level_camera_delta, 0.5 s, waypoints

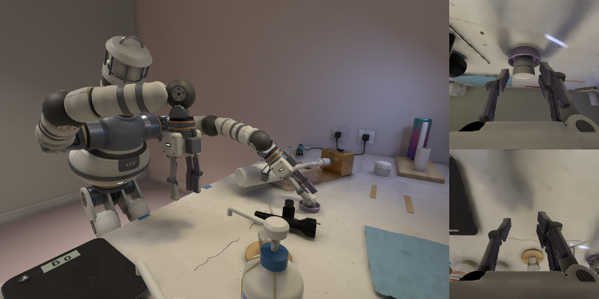R -100 219 490, 0 100 0, 59 0 80, 50. L 267 291 610, 66 70 -27, 37 1 93, 57. Camera 337, 0 23 97, 100 -1 0

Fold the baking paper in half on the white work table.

R507505509 L494489502500500500501
